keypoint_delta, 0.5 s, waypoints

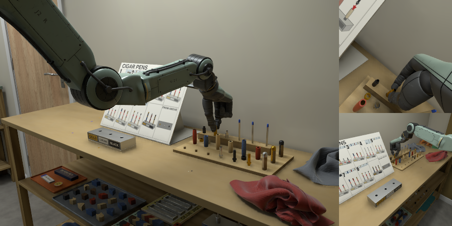R 148 345 1098, 3 100 4, 61 -5 79, 0, tips 19 43 148, 22 69 150, 8 53 85, -13 48 75. Camera 414, -1 26 97, 100 4 0

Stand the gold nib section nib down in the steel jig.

R467448500497501495503500502t501509498i501492498m500500493r500501494
